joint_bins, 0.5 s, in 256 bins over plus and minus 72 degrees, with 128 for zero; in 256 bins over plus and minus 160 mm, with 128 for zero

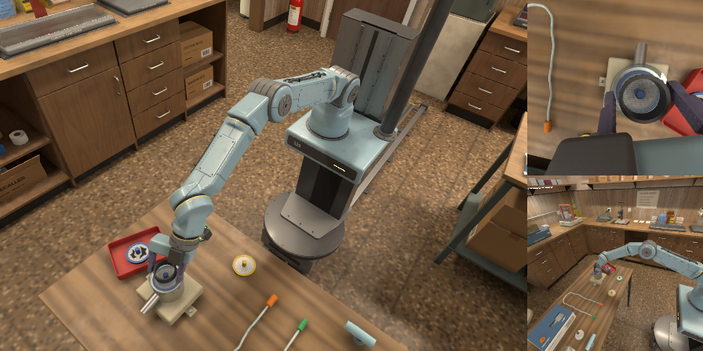R joints 5 68 12 52 -10 38 -32, 842 33 925, 48 16 -86, 34 -94 1, 64. Torso joints 581. Base. Camera 1064 380 1706, -58 -37 -72, -61 79 9

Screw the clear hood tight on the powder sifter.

144 145 171 100 93 178 47 218 129 128 128 128
